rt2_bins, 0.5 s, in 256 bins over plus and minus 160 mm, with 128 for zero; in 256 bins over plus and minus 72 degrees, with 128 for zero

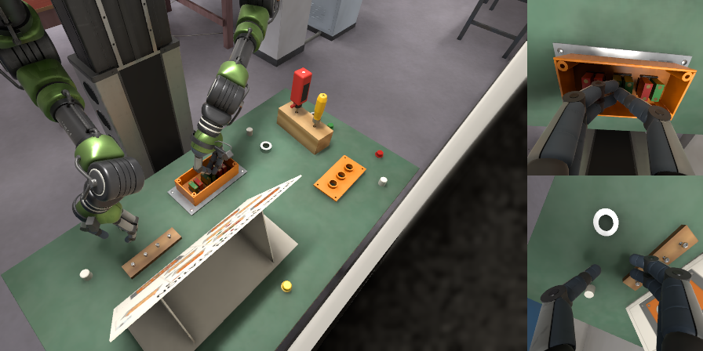R 158 -281 913, 0 0 -100, 70 72 0, 40, tips 0 -29 145, 12 28 146, -12 28 146. L 157 15 904, 0 -1 -100, 0 -100 1, 0, tips 0 7 144, 12 -4 146, -12 -4 146. Base. Camera 619 -310 1604, -38 47 -79, 73 68 6

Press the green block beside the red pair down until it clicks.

0 128 128 128 128 128 128 174 128 128 128 128 128 128 128 128 128 130 118 149 128 128 128 255 128 128 128 128 128 128 128 128 128 128 128 128
